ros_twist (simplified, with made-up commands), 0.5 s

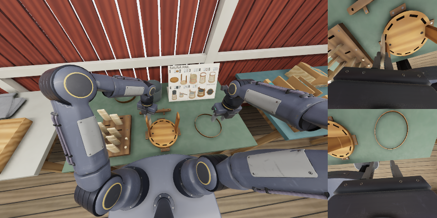R 297 -336 259, 0 0 -100, 0 -100 0, 45. L 410 47 164, -18 10 -98, -49 -87 0, 9. Base. Camera 44 -10 771, 57 -7 -82, -13 -99 0

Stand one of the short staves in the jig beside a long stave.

right_twist: {linear: {x: 0.000, y: 0.000, z: 0.000}, angular: {x: 0.00, y: 0.00, z: 0.00}}
right_gripper: {position: 0.045}
left_twist: {linear: {x: -0.011, y: -0.020, z: -0.032}, angular: {x: 0.00, y: 0.00, z: 0.00}}
left_gripper: {position: 0.000}
cmd_vel: {linear: {x: 0.000, y: 0.000}, angular: {z: 0.000}}
